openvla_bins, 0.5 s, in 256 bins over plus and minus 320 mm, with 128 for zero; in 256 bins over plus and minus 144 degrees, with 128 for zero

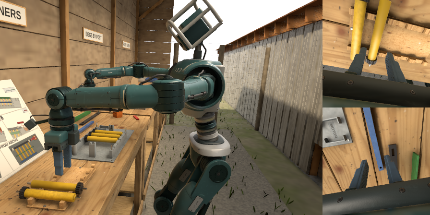R -430 10 1409, -6 99 15, -100 -6 0, 34. L -290 177 702, -5 98 20, 8 -20 98, 40. Base. Camera 421, 6 -98 -20

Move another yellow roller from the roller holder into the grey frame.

128 128 128 128 128 128 78 128 134 128 128 128 128 93 128 128 128
